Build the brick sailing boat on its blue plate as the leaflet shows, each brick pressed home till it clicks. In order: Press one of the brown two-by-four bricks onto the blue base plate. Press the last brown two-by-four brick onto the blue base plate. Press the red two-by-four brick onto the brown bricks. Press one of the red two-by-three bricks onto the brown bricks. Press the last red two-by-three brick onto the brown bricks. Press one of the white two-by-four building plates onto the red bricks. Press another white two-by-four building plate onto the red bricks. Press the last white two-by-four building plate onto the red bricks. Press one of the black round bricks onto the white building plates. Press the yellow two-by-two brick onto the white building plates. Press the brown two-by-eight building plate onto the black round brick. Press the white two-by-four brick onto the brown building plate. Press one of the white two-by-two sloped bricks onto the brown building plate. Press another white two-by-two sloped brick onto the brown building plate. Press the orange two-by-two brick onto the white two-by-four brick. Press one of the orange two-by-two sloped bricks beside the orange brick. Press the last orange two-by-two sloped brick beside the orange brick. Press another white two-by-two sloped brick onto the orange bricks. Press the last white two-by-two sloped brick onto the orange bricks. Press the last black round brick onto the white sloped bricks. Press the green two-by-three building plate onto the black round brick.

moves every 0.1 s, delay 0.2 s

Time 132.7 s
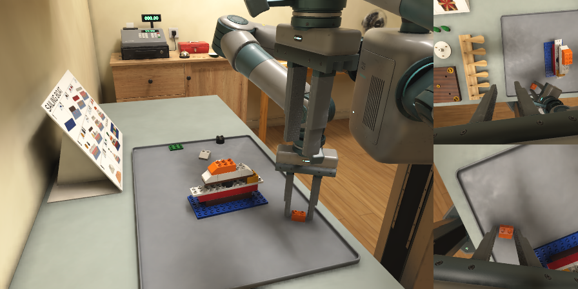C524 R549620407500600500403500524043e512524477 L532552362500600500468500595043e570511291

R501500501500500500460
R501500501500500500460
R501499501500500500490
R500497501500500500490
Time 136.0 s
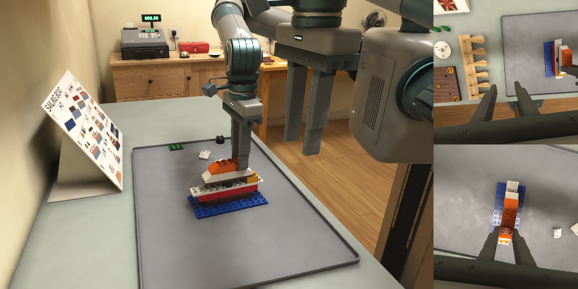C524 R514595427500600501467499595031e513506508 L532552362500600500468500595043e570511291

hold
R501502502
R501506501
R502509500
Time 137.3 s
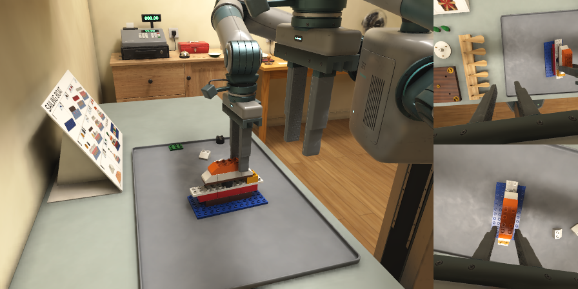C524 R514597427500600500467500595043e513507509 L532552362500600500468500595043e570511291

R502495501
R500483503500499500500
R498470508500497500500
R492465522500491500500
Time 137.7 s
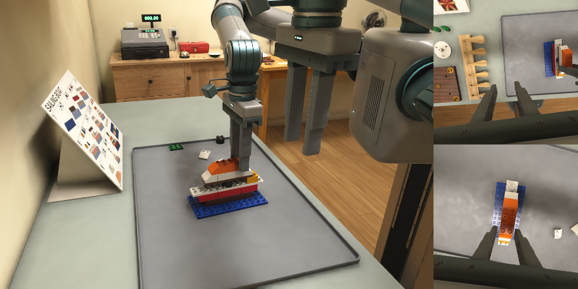C524 R514595427500600500467500594043e513506509 L532552362500600500468500595043e570511291

R486471538500485500500e507491540
R481485550499480500500e505503550
R478499555500478500500e504511552
R478510555500478500500e503519551
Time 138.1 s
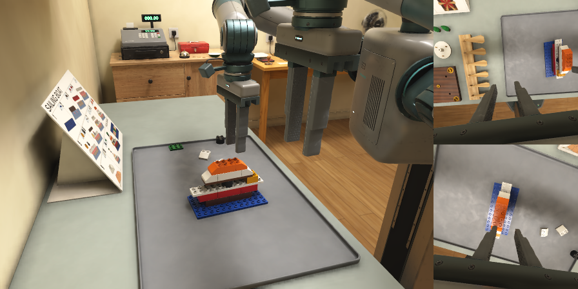C524 R511585435500600500456500590043e515502516 L532552362500600500468500595043e570511291

R478516555501478500500e504523548
R479520554500478500500e506525547
R478524555500477500500e508526547
R478527555500477500500
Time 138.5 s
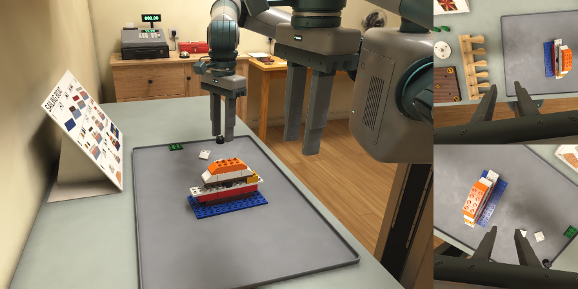C524 R502589456500600500432500573043e518509539 L532552362500600500468500595043e570511291

R479530555500478500500
R479533552500479501500
R481534549500480501500
R485532539501484501500
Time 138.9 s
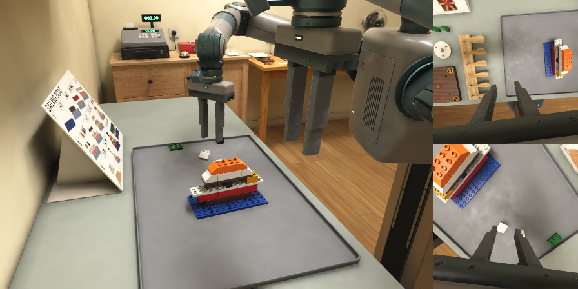C524 R496598473501600499416501555043e520516551 L532552362500600500468500595043e570511291

R490527528501489501500
R495517515501494500500
hold
hold
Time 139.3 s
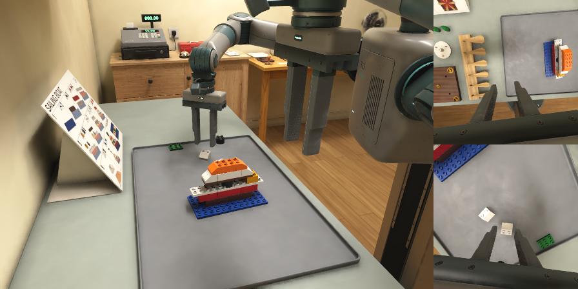C524 R491609486500600500408500539043e524525562 L532552362500600500468500595043e570511291

hold
R501512500500500501500
R502524500e497512498
R502529500e497516499
R501523500e497511497
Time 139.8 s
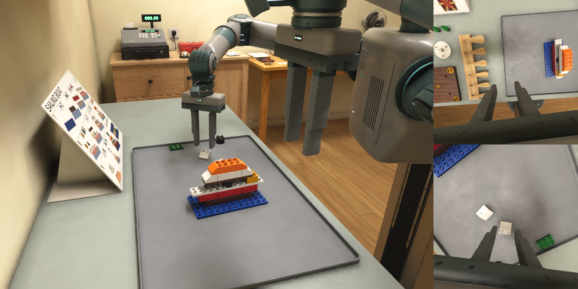C524 R490612486500600500407500538043e524529562 L532552362500600500468500595043e570511291

R501513501
hold
hold
R501499501500500500460
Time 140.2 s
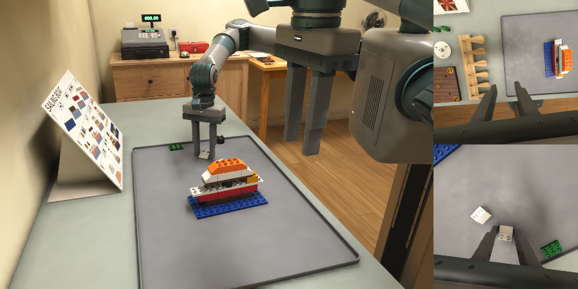C524 R490620486500600500407500538043e523531562 L532552362500600500468500595043e570511291

R501499500500500500460
R501499500500500500463
hold
R501497500
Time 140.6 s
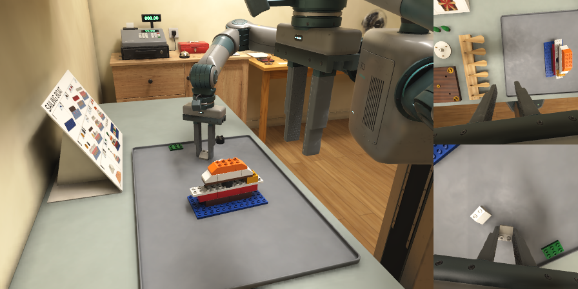C524 R491620486500600500407500538031e523531562 L532552362500600500468500595043e570511291

R502484496499502500500
R503470490499504500500
R506458477500509500500
R509456465500514500500
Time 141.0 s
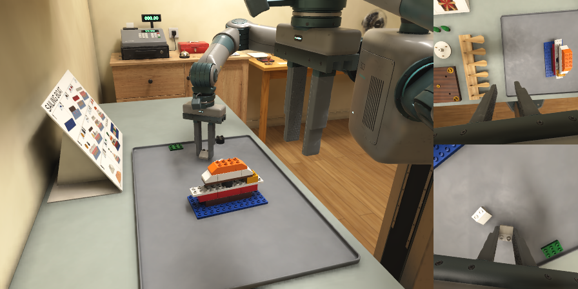C524 R491617485500600500408500539031e523531562 L532552362500600500468500595043e570511291

R511458454500518500500
R512462448500520500500e485473456
R513466445500521500500e485474452
R513470444500522500500e487474449
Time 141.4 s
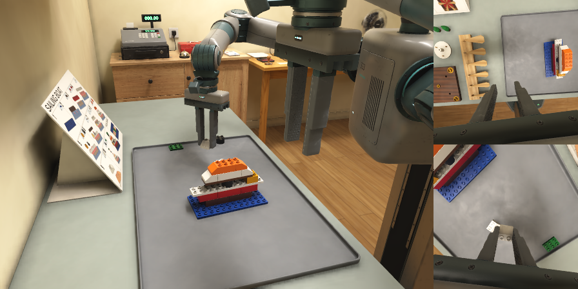C524 R493603473500600500416500554031e521522554 L532552362500600500468500595043e570511291

R513474444499522500500
R513476444499522500500
R513479443499522500500
R514481443500522500500
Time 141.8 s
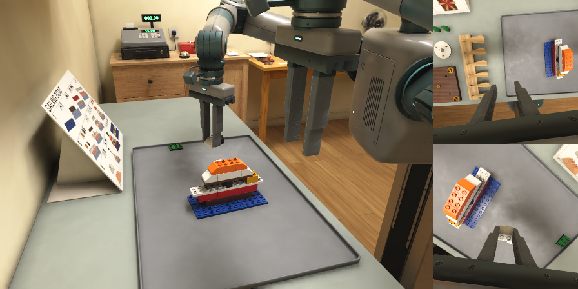C524 R497593453500600500432500574031e516513537 L532552362500600500468500595043e570511291

R513485443500522500500
R513490446499521500500
R510499458499517500500
R508508472499512500500
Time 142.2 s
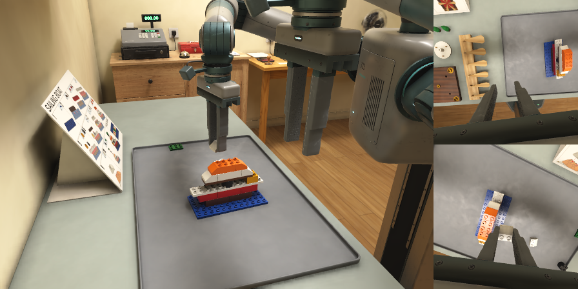C524 R501587433500600501454499589031e513507518 L532552362500600500468500595043e570511291

R504509486
hold
hold
hold
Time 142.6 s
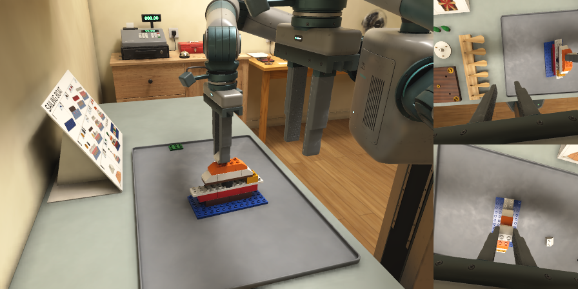C524 R503589423500600500467500594031e513507507 L532552362500600500468500595043e570511291

hold
R502503501
R503506501
R501506502500501500500
R499502501
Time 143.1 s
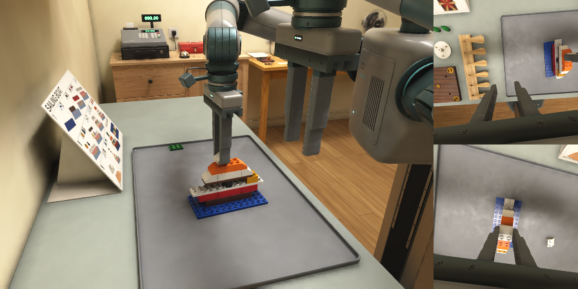C524 R503590423500600500467500594031e513508506 L532552362500600500468500595043e570511291

R500501500
R502501499500500500500
R502500501
R502500503
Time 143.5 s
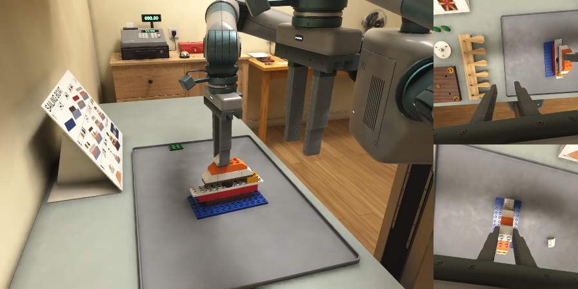C524 R503590423500600500468500595031e512508506 L532552362500600500468500595043e570511291

hold
R501502501
R501505501
R501509500
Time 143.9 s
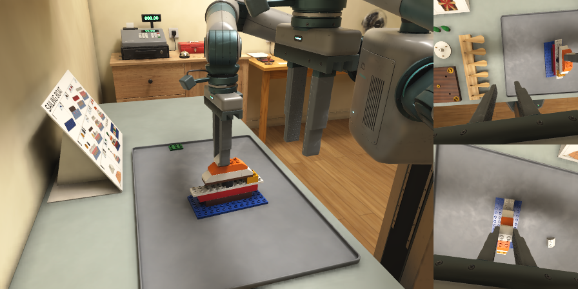C524 R503590423500600500467500595031e512508507 L532552362500600500468500595043e570511291

hold
R501508501
hold
hold
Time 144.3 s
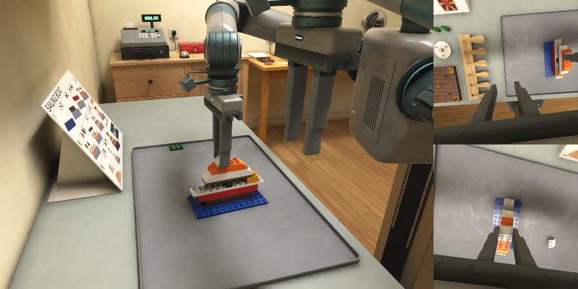C524 R503591423500600500468500595031e512509506 L532552362500600500468500595043e570511291

R501503501
R501500501
R501499501
R501499501500500500512
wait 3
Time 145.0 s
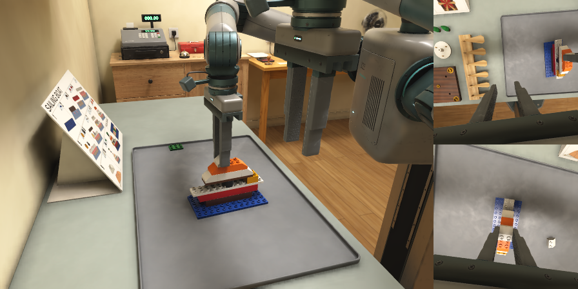C524 R503591423500600500468500595043e512509506 L532552362500600500468500595043e570511291

R501496501500499500500
R501483503500498500500
R501470507500494500500
R501467519500482500500
R500474532500468500500e504492531
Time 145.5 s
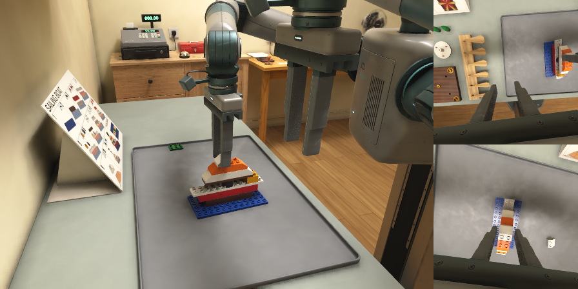C524 R503589423500600500466500594043e513506507 L532552362500600500468500595043e570511291

R499490542500458500500e501504540
R499502546500455500500
R499514546500454500500
R499520546500454500500
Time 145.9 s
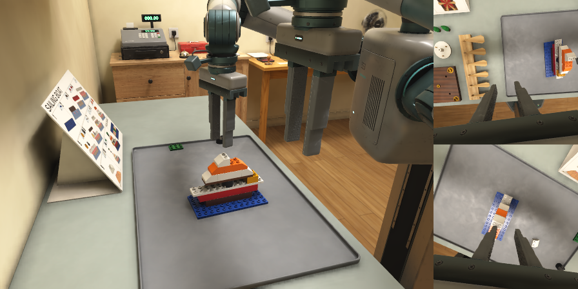C524 R503581434500600500434500575043e514506520 L532552362500600500468500595043e570511291

R499524545500454500500
R500527546501454500500
R500531546501454500500
R499534546501454500500
